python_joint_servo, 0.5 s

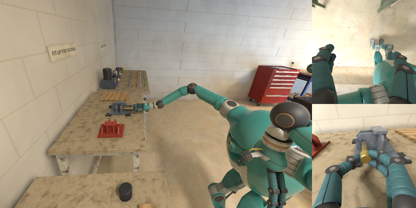R joints 110 87 -120 74 121 24 88, 739 -544 42, 98 -4 -18, -4 -100 -1, 14, tips 0 -14 145, 12 18 146, -12 16 145. L joints 131 100 -60 119 -51 115 -31, 335 307 224, 0 0 -100, 0 -100 0, 126, tips 0 75 145, 12 -74 147, -12 -74 147. Torso joints 391. Base. Camera 697 572 619, -12 -90 -43, -99 11 5
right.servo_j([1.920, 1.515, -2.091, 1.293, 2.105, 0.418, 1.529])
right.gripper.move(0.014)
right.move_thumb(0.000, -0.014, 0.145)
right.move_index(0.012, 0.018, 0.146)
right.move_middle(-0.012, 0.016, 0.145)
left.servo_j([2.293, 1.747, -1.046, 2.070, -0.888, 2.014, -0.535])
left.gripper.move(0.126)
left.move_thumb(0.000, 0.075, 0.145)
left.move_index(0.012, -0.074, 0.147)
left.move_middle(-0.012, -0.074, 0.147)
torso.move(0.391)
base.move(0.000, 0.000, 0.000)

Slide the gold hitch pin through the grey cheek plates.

right.servo_j([1.910, 1.497, -2.080, 1.265, 2.094, 0.419, 1.548])
right.gripper.move(0.001)
right.move_thumb(0.000, 0.014, 0.130)
right.move_index(0.012, -0.009, 0.132)
right.move_middle(-0.012, -0.008, 0.134)
